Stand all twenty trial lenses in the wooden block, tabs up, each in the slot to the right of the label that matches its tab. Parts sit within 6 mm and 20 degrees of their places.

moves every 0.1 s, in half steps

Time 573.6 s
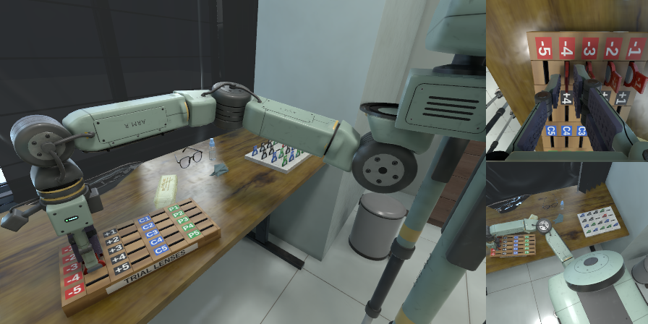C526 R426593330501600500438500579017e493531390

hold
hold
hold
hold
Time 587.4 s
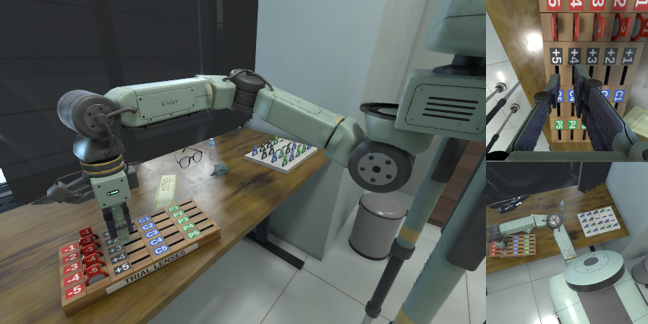C526 R442585340499600500438499579018e502524404

R564500586
R563500589499498498500
R562500587499496498500
R564500588
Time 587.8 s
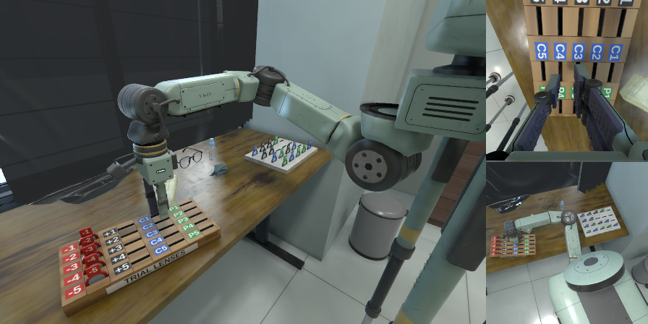C526 R456585359499600500436500577018e518523422

R564500586501496497500
R564502588502494499500
R564500586
R564500588501496497500e591512549
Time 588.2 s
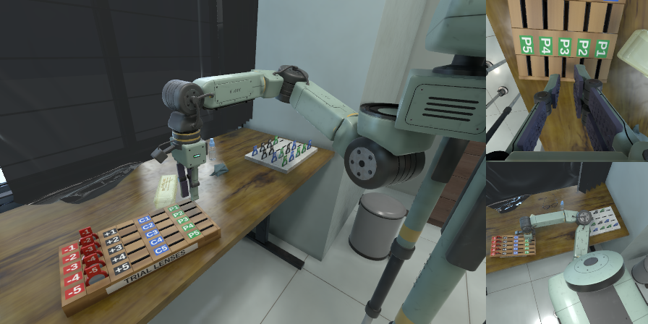C526 R470584378499600500434499575018e537523435

R562500587499494498500
R561502586499492498500
R561500586501494497500
R564500586502494499500
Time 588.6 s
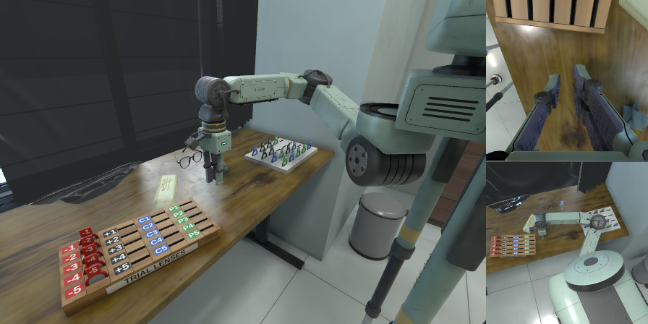C526 R484584397500600500431500572018e559526443

R563500585502494499500
R562500587500494500500
R561500586499494498500
R563500586501494497500
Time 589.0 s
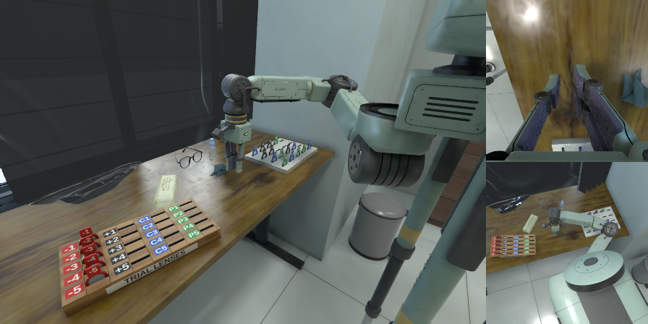C526 R496584414499600500428500569018e581530446

R564500586502494499500
R563500586502494499500
R561500586
R562500587500496500500
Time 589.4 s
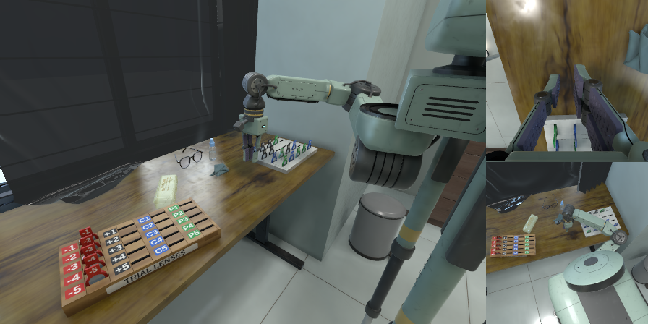C526 R512584435500600500425500566018e599534444

R564500588500496500500
R563500586502496499500
R560500584502496499500
R561500586
